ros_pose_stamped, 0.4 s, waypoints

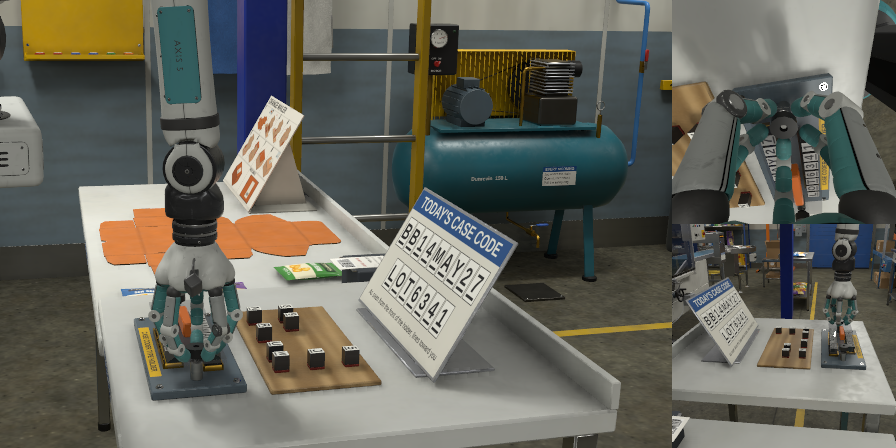R 352 -156 55, 0 0 -100, -37 93 0, 36, tips 0 -26 146, 25 -8 146, 15 21 146, -16 21 147, -25 -8 147. Base. Camera 58 -1438 563, 35 90 -25, 93 -35 2
pose: {position: {x: 0.3520, y: -0.1560, z: 0.0546}, orientation: {x: 0.186, y: -0.983, z: 0.002, w: 0.000}}
gripper: {position: 0.0364}
thumb: {thumb_x: 0.0000, thumb_y: -0.0259, thumb_z: 0.1462}
index: {index_x: 0.0247, index_y: -0.0082, index_z: 0.1463}
middle: {middle_x: 0.0153, middle_y: 0.0213, middle_z: 0.1461}
ring: {ring_x: -0.0158, ring_y: 0.0212, ring_z: 0.1470}
little: {little_x: -0.0250, little_y: -0.0081, little_z: 0.1469}
base: {forward: 0.0000, left: 0.0000, turn_left: 0.000}

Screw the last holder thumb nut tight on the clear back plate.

pose: {position: {x: 0.3512, y: -0.1559, z: 0.0538}, orientation: {x: 0.177, y: -0.984, z: 0.002, w: 0.001}}
gripper: {position: 0.0251}
thumb: {thumb_x: 0.0000, thumb_y: -0.0204, thumb_z: 0.1465}
index: {index_x: 0.0195, index_y: -0.0061, index_z: 0.1467}
middle: {middle_x: 0.0122, middle_y: 0.0171, middle_z: 0.1464}
ring: {ring_x: -0.0110, ring_y: 0.0151, ring_z: 0.1471}
little: {little_x: -0.0180, little_y: -0.0058, little_z: 0.1470}
base: {forward: -0.0002, left: 0.0000, turn_left: 0.000}
